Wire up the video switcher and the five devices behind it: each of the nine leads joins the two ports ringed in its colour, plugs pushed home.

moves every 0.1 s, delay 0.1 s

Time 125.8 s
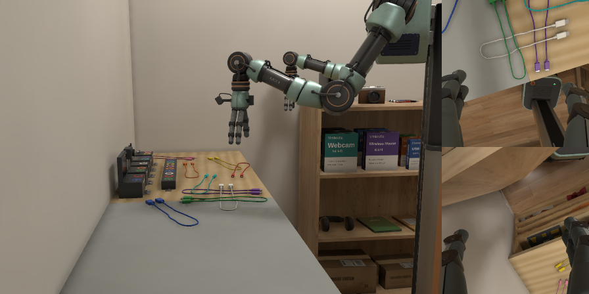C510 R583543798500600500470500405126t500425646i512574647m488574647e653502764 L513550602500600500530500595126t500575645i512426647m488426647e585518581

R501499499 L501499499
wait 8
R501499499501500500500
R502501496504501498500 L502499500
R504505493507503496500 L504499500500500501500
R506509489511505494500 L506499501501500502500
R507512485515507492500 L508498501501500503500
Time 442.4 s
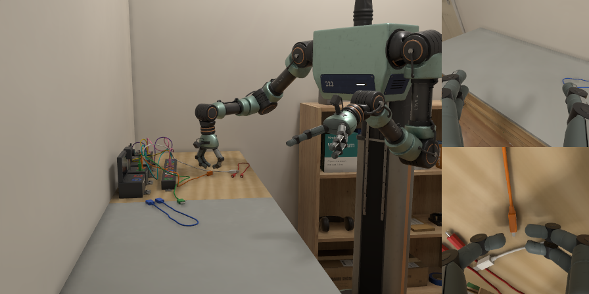C510 R485598693508599511421500561020t500481629i512519630m488519630e544539729 L555545524425541448443500582126t500575645i512426647m488426647e654562593

R500511494t500508497i500494498m500494498
R502508500t500499500i500499500m500499500
R502506501t500502499i500496499m500496499
Rt500495503i500503502m500502502
R501501499t500497502
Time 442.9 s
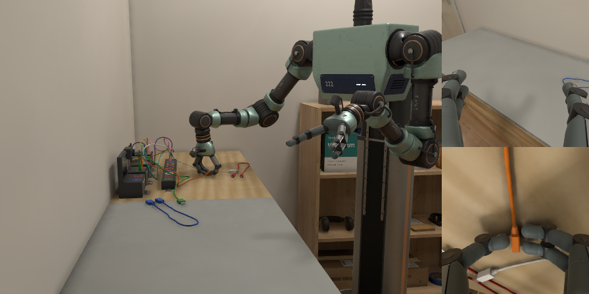C510 R484603691512598515421500561013t500485627i512515629m488515629e545543723 L555545524425541448443500582126t500575645i512426647m488426647e654562593

R500500499
R501500500
hold
Ri500503502
Rt500505500i500498502m500496500
Rt500506500i500497501m500495500
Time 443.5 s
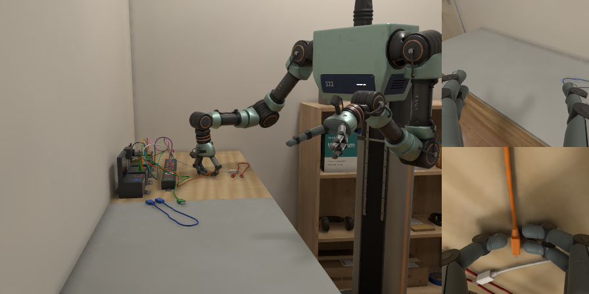C510 R484603691512598515421500561018t500482629i512516629m488517631e545543723 L555545524425541448443500582126t500575645i512426647m488426647e654562593

Ri500496501m500495500
Rt500504500i500496501m500495500
Rt500503500i500496501m500495500
Rt500498500i500496501m500499500
Rt500500499i500501500m500499499
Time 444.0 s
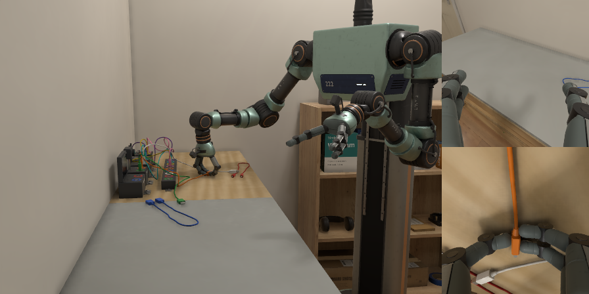C510 R484603691512598515421500561006t500488630i512511630m488511631e545543724 L555545524425541448443500582126t500575645i512426647m488426647e654562593

Rt500502497i500500499m500498498
Rt500505497i500499499m500497498
R501497500
R501494500i500498500m500497499
R501490500t500503499
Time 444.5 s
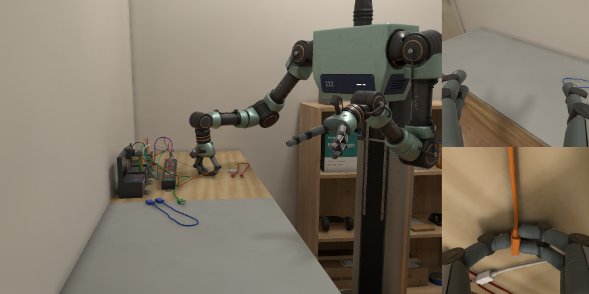C510 R484603691512598515421500561006t500488628i512511630m488511630e545543724 L555545524425541448443500582126t500575645i512426647m488426647e654562593

R501488500
R502491500t500502499
Rm500498499
R501499500t500502499
hold
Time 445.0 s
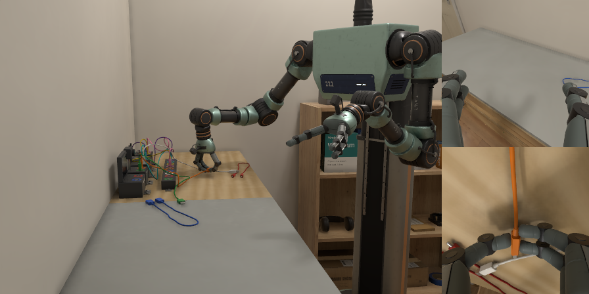C510 R484599691512598515421500561006t500488629i512511630m488511630e544542725 L555545524425541448443500582126t500575645i512426647m488426647e654562593

R501498500t500503499i500497499m500497499
R501494500497499498500t500508496i500493497m500493497
R500490501493499495500t500513492i500490494m500489494
R500484502489499492500t500514491i500489493m500488493
R501479503485499489500t500514491i500488493m500488493
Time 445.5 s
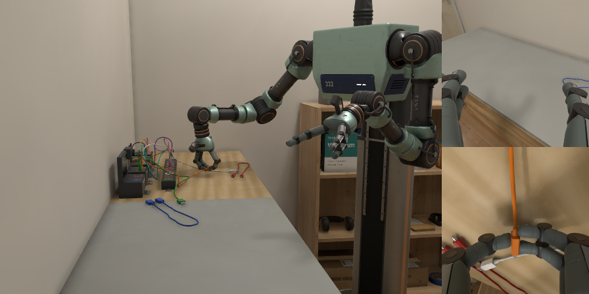C510 R484596691518598507420511560005t500489629i512511630m488510630e541537728 L555545524425541448443500582126t500575645i512426647m488426647e654562593

R502471504480500487500
R502465505477501486500
R502464505475503488500t500516489i500486492m500486492
R501464504473506490500t500518487i500485490m500484490
R495465498472509495500t500520485i500483489m500483489
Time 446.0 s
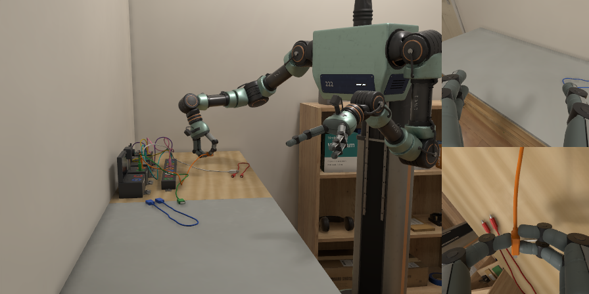C510 R485580692538586467429550549005t500489629i512511630m488510630e536519741 L555545524425541448443500582126t500575645i512426647m488426647e654562593

R487467490472513501500
R476471474473517509500
R467475461476519515500
R464480454479520518500
R464483454482521519500
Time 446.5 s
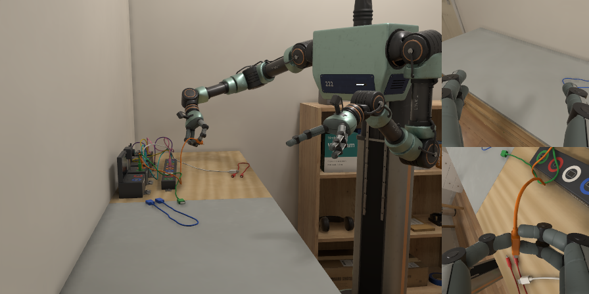C510 R470566678509566425432559543004t500489629i512511630m488510631e536504749 L555545524425541448443500582126t500575645i512426647m488426647e654562593

R468486459485522519500
R472487465488522519500
R478489472490522518500
R483490477492523517500
R490491484493523516500
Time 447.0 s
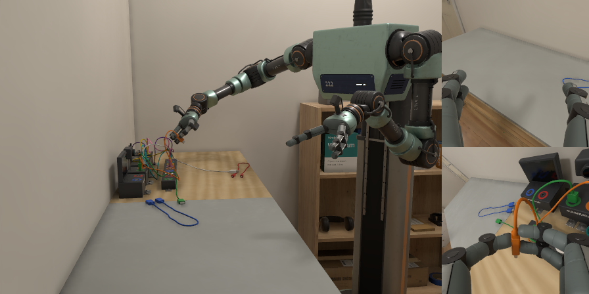C510 R455559661460545420434547559004t500489629i512511630m488510631e538504751 L555545524425541448443500582126t500575645i512426647m488426647e654562593

R495492490494524515500
R500493499496525514500
R505491505496525513500
R511489513496527513500
R516491522497529511500
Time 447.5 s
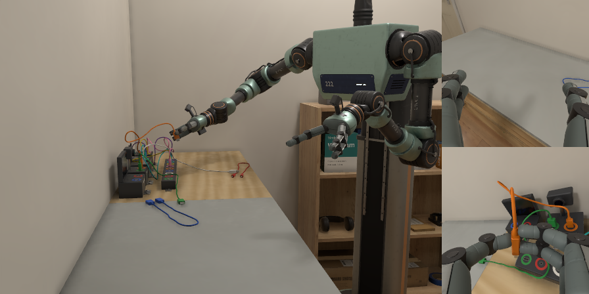C510 R454555662421525444455539581004t500489629i512511630m488510631e546511752 L555545524425541448443500582126t500575645i512426647m488426647e654562593

R522491530498532509500
R526490536499534507500
R528490540500536504500
R526490541500537502500
R521489536499536500500
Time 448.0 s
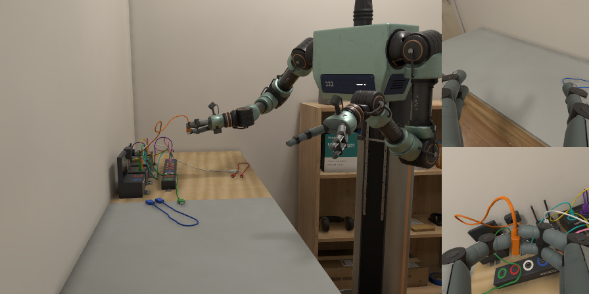C510 R466550682401515501507537593004t500489629i512511630m488510631e565531748 L555545524425541448443500582126t500575645i512426647m488426647e654562593

R513490528498534498500
R503492517498533496500
R495495507498531494500
R490498499500528492500
R486500495502526490500
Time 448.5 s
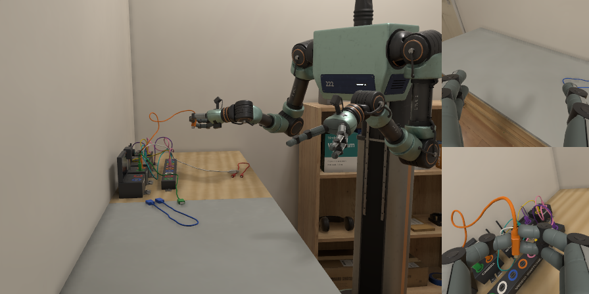C510 R467548691419524554559536572004t500489629i512511630m488510631e568557713 L555545524425541448443500582126t500575645i512426647m488426647e654562593

R485502493505525487500
R485503493507526485500
R486504494510525484500
R488505496511523484500
R492504498510518486500
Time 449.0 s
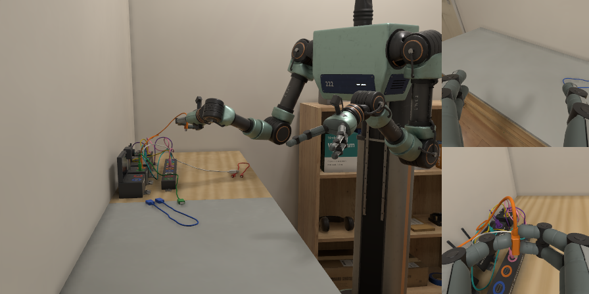C510 R460550688459530586591507541004t500489629i512511630m488510631e548555681 L555545524425541448443500582126t500575645i512426647m488426647e654562593

R495503499508514488500t500519486i500482488
R497502500506509491500
R499501500504506495500
R500500500502503498500
R501499500
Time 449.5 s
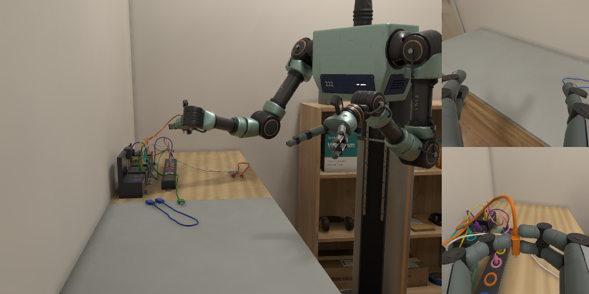C510 R459552688478525594596491525004t500489629i512511630m488510631e539549674 L555545524425541448443500582126t500575645i512426647m488426647e654562593

hold
hold
hold
B501501499
B508505492
B521513479
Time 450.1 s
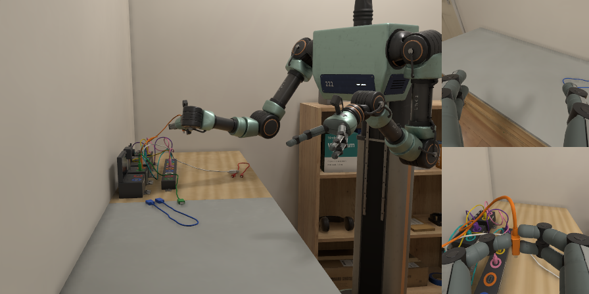C510 R459552688478525594596491525004t500489629i512511630m488510631e539549674 L555545524425541448443500582126t500575645i512426647m488426647e653562592

B534521465
B543526456
B545527454
B540524460
R502499503500500500500 B528517471
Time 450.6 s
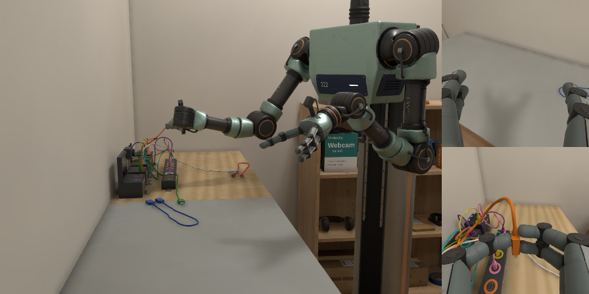C510 R456552690491524597599490512004t500489629i512511630m488510631e533549665 L528545514419542459455500589126t500575645i512426647m488426647e634562568

B512507487
hold
hold
hold
hold
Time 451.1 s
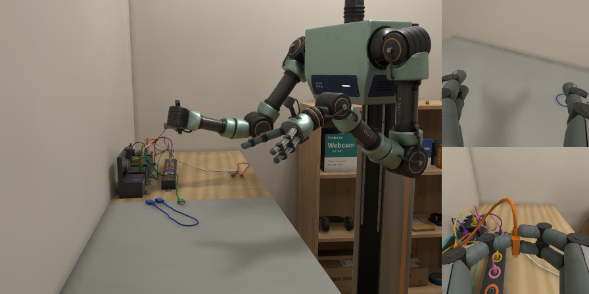C510 R456551693494525597599491508004t500489629i512511630m488510631e532549665 L523544514417541462458500591126t500575645i512426647m488426647e632562565

hold
hold
hold
hold
hold
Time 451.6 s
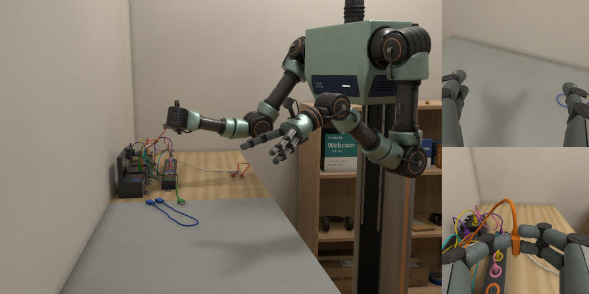C510 R455552692494525597599490508004t500489629i512511630m488510631e532549664 L522545513417541462458500591126t500575645i512426647m488426647e631562565

hold
hold
hold
hold
R502500500 L502500501
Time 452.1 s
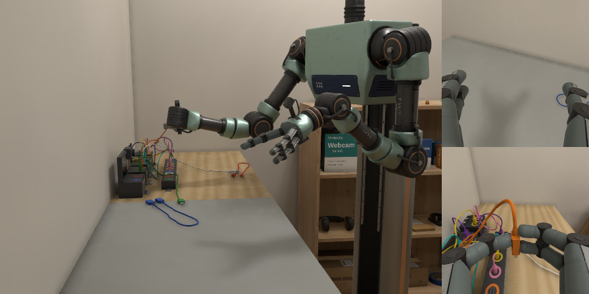C510 R455552692494524597599490508004t500489629i512511630m488510631e532549664 L522545513417541462458500591126t500575645i512426647m488426647e631562565

R501506500e499506499 L501506500e499507500
R501514500e499515499 L501514500e499516499
R501521500e499521500 L501522500e500522499
R501525500i500482487m500483490e500522500 L501526500e502522501
R501524500e500521499 L501524500e502521500
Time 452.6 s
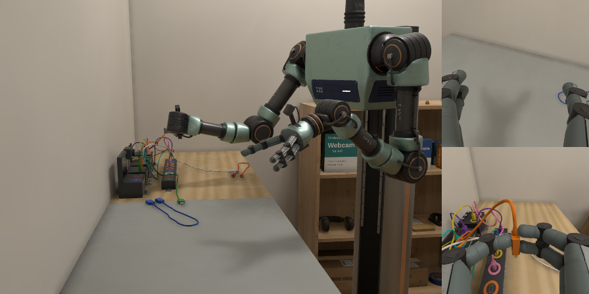C510 R455559692495525597599490508004t500489629i512511630m488510631e532557664 L522552513417541462458500591126t500575645i512426647m488426647e632570565

R501522500e500521499 L501522500e500521500
R501520500e499521500 L501520500e499521500
R501519500e499521500 L501519500e498521500
R501519501e499521500 L501519500e499521499
R501517501e499521500 L501518500e498522499
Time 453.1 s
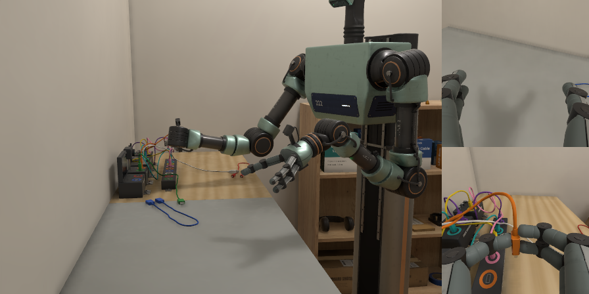C510 R455571692494525597599490508004t500489629i512511630m488510631e532568664 L522564513417541462458500591126t500575645i512426647m488426647e632581565

R501511500e498518500 L501512500e495519498
hold
R501499500
hold
hold
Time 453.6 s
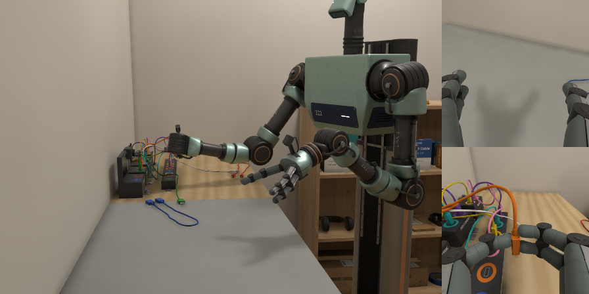C510 R455575692494525597599490508004t500489629i512511630m488510631e532572664 L522568513417541462458500591126t500575645i512426647m488426647e631586564

hold
R496502500
R490504499
R485507499
R482511498
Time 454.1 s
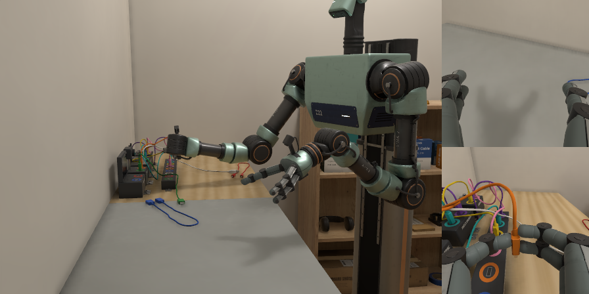C510 R453576692495524597599490508004t500489629i512511630m488510631e529570663 L522568513417541462458500591126t500575645i512426647m488426647e631586564

R483514498
R486514498
R491512499
R495508500
R498504500
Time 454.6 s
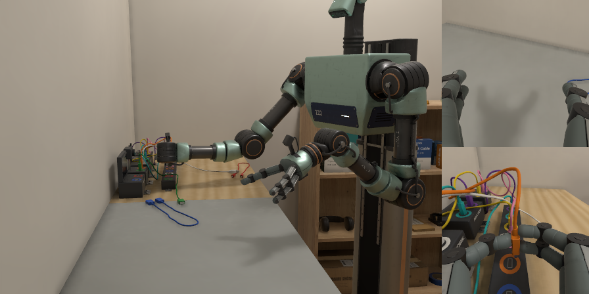C510 R445584691495524597599490508004t500489629i512511630m488510631e523565660 L522568513417541462458500591126t500575645i512426647m488426647e631586564

hold
hold
hold
R500504500500500503500
R500509499500499506500
R500509498500499505500
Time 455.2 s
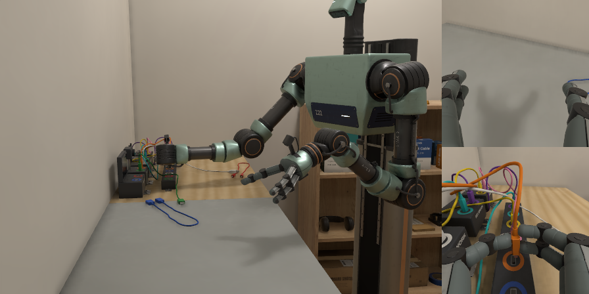C510 R444586691494524597599493508004t500489629i512511630m488510631e523565659 L522568513417541462458500591126t500575645i512426647m488426647e631586564

R501505499
R501501501
R501502502
R501503501
R501503500
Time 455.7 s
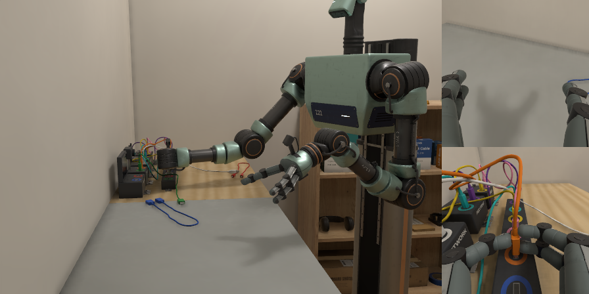C510 R444588691492524597600496509004t500489629i512510630m488510631e524565659 L522568513417541462458500591126t500575645i512426647m488426647e631586564

hold
hold
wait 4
Rt500519487i500482486
R501502500 L501499501
R501504500
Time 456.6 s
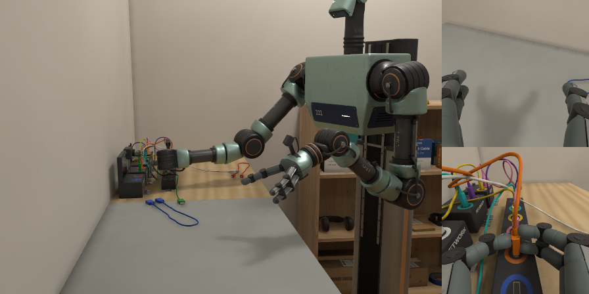C510 R444589691492524597600496509004t500489630i512510630m488510631e524565659 L522568513417541462458500591126t500575645i512426647m488426647e631586565

R501505500
R501507500
R501508500
R501509500
R501508500
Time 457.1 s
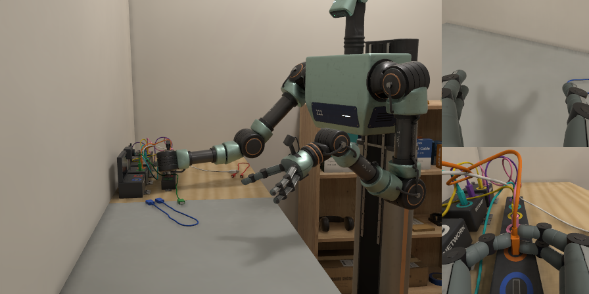C510 R444590691492524597600497509004t500489630i512510629m488510631e523565659 L522568513417541462458500591126t500575645i512426647m488426647e631586565

R501510500
hold
R501510501t500520484i500484491m500483488
hold
hold
R501505501
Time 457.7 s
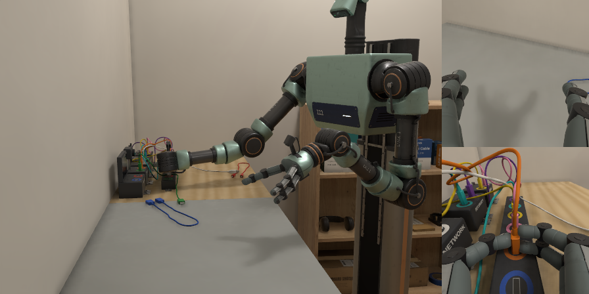C510 R444590690492523597600498509004t500489630i512510629m488510631e523564658 L522568513417541462458499591126t500575645i512426647m488426647e631586565

R501501501
R501499501
R501498501
hold
hold
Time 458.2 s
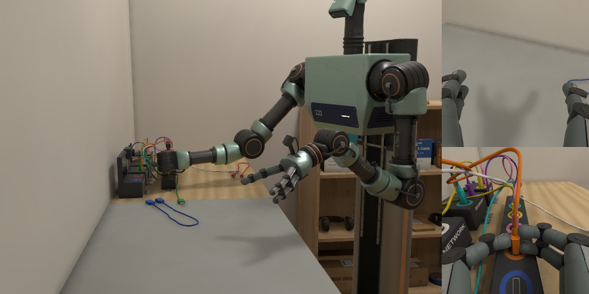C510 R444590690492524597600496509004t500489630i512510629m488510631e524565659 L522568513417541462458500591126t500575645i512426647m488426647e631586565

Rt500511493i500491496m500491495
R501499500t500500501i500499500m500499500
Rt500498500i500501500m500501500
R501500499t500497500i500503500m500503500
R501499496t500496499i500504499m500503499
R502497492t500492499i500509500m500508499
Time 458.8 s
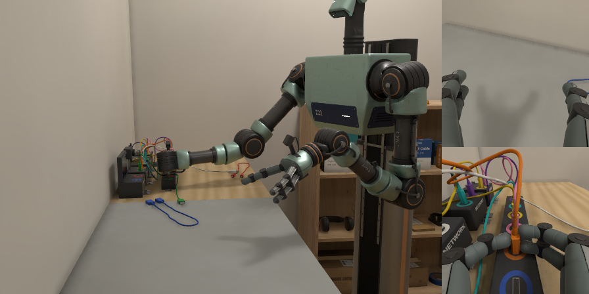C510 R444590690492524597600496509009t500486630i512512630m488512631e523565658 L522568513417541462458500591126t500575645i512426647m488426647e631586565

R502493485t500490500i500510500m500511499
R503490479i500508501m500509500
R504490471m500505500
R504491466
R502493476499498501500
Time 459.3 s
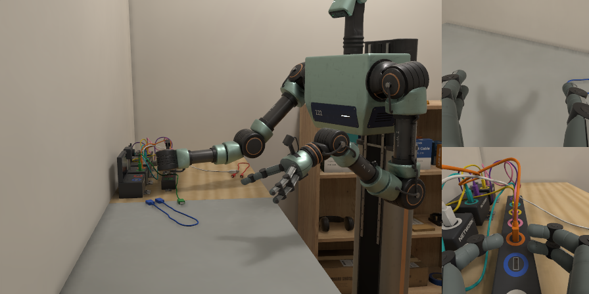C510 R445587679492524597600496509030t500476630i512522630m488523631e523563650 L522568513417541462458500591126t500575645i512426647m488426647e631586565

R500494489497496503500
R500495497495494504500
R500493497493491504500
R500492495492488505500
R501491493491486506500
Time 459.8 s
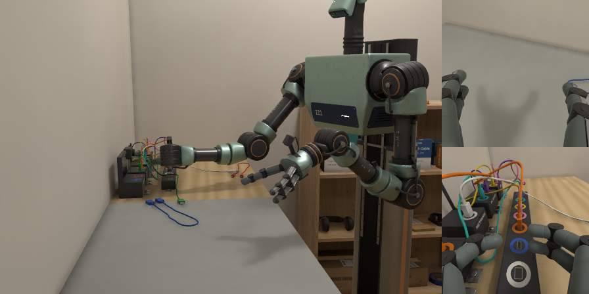C510 R444584673480532593598503520030t500476630i512523630m488523631e530569651 L522568513417541462458500591126t500575645i512426647m488426647e631586565

R503490493491486506500
R504490494492485506500
R504490494493484506500
R504490494494484506500
R503491495495484506500
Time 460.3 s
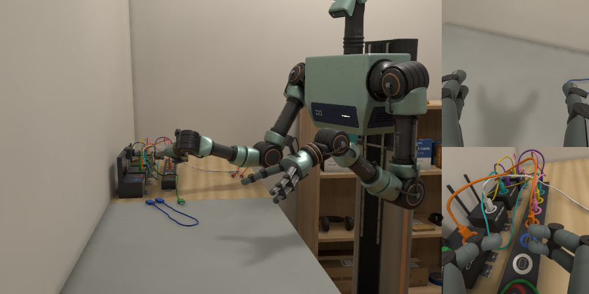C510 R445580669452541578588518544030t500476630i512523630m488523631e544578656 L522568513417541462458500591126t500575645i512426647m488426647e631586565

R503491495495484506500
R504492496496483506500
R504492495497483507500
R503493495498483507500
R502493495499483506500
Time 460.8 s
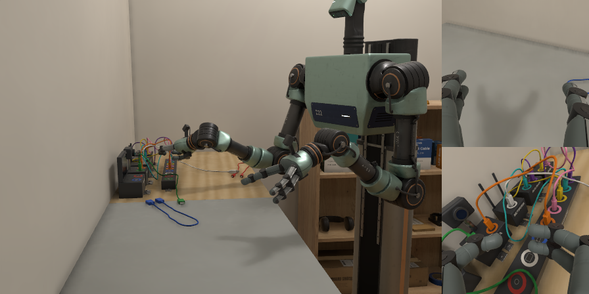C510 R446576666427539557568530566030t500476630i512523630m488523631e556583666 L522568513417541462458500591126t500575645i512426647m488426647e631586565

R503493495500483506500
R503494494500483507500
R503494494501483507500
R503494494502483506500
R502495494503483506500
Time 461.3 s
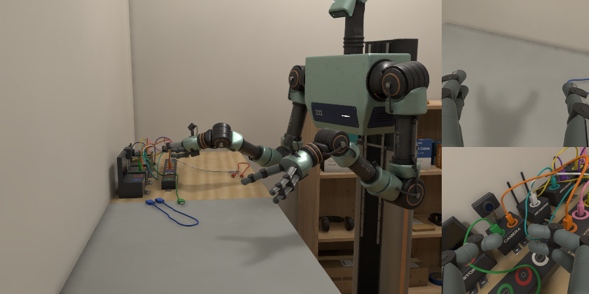C510 R446572662410529531541536584030t500476630i512523630m488523631e564584682 L522568513417541462458500591126t500575645i512426647m488426647e631586565

R503496493503482506500
R503496493504482506500
R503497493505483505500
R503497492505483505500
R503498492505483505500
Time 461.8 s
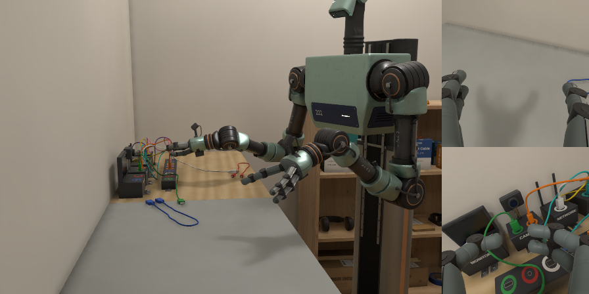C510 R447571658402519503509532594030t500476630i512523630m488523631e567579702 L522568513417541462458500591126t500575645i512426647m488426647e631586565

R503498493506483505500
R502498493506484505500
R502498492507483505500
R502498492507483505500
R502498493507484505500
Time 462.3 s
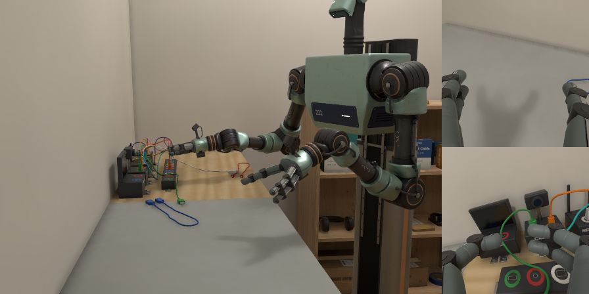C510 R448570653404512475477521595030t500476630i512523630m488523631e565567719 L522568513417541462458500591126t500575645i512426647m488426647e631586565

R501499493507484505500
R501498493507484506500
R501498493508484506500
R501499493508484505500
R501499493508485505500
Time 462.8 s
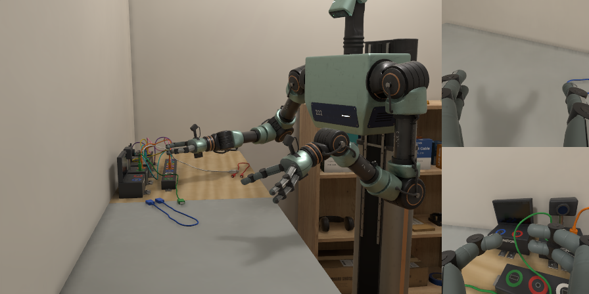C510 R448570648414508449449505586030t500476630i512523630m488523631e559557729 L522568513417541462458500591126t500575645i512426647m488426647e631586565

R501500495506489504500
R501499496504492502500
R501498497502495502500e496497502 Le500500499
R501496497502495503500
R501495498502495503500
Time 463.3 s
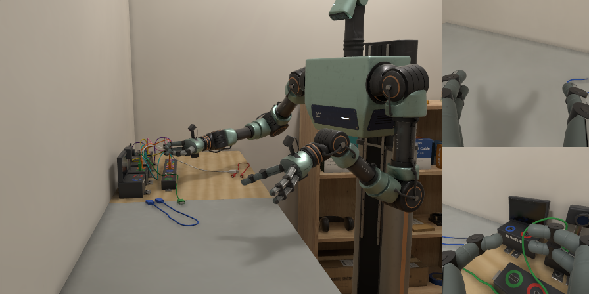C510 R448570646423508436436495577030t500476630i512523630m488523631e556554730 L521568513417541462458500591126t500575645i512426647m488426647e631586564

R502500498503495502500e497499500 Le501500500
R501500495504492502500
R501501492507488504500
R501502490509485505500
R501498488509485506500
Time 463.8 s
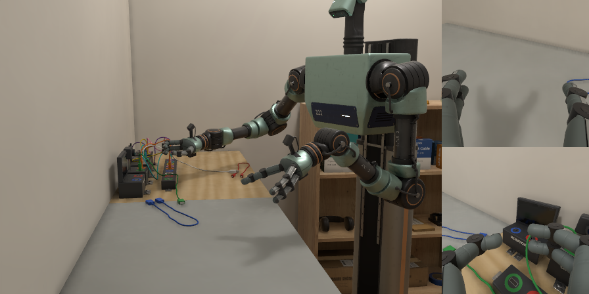C510 R449570643434510426425485565030t500476630i512523630m488523631e553554729 L522568513417541462458500591126t500575645i512426647m488426647e631586565

R500498486509485506500
R500499485509485506500
R500500484510486506500
R499501483511486505500
R498502481512486505500
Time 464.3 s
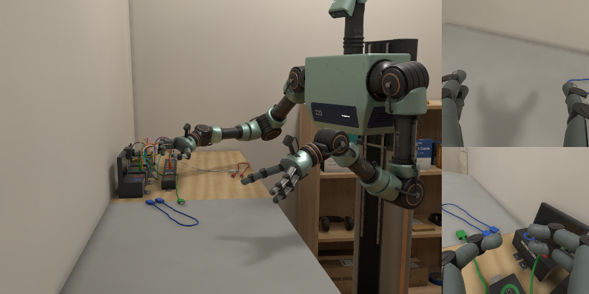C510 R449570635454518413414467539030t500476630i512523630m488523631e546560720 L522568513417541462458500591126t500575645i512426647m488426647e631586565

R497503479512487504500
R497504479513488503500
R497505479514489503500
R497506480515490502500
R497506480516490502500
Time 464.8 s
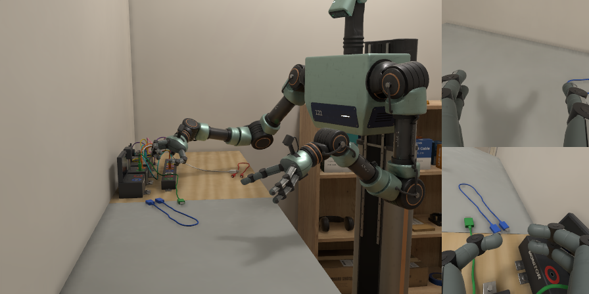C510 R447574624472536411411456510030t500476630i512523630m488523631e535566703 L522568513417541462458500591126t500575645i512426647m488426647e631586565

R496505481517491501500
R497506482517492501500
R497507483517492500500
R497508484517493500500
R497507485517494500500
